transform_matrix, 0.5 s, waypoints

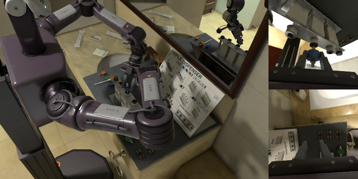R 440 -271 229, 24 -19 -95, -97 -2 -24, 35. L 417 4 215, -49 -29 -82, 50 -87 1, 35. Base. Camera 31 -716 1080, 35 58 -73, 87 -50 1
right matrix: -0.024 -0.971 0.238 0.440 -0.981 -0.023 -0.194 -0.271 0.193 -0.239 -0.952 0.229; gripper: 0.035
left matrix: 0.713 0.501 -0.491 0.417 0.405 -0.866 -0.295 0.004 -0.573 0.011 -0.820 0.215; gripper: 0.035
base: 0.000 0.000 0.000

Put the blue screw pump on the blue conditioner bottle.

right matrix: -0.025 -0.971 0.239 0.440 -0.981 -0.023 -0.194 -0.271 0.194 -0.239 -0.951 0.229
left matrix: 0.714 0.502 -0.488 0.417 0.407 -0.865 -0.294 0.004 -0.570 0.012 -0.822 0.198; gripper: 0.000
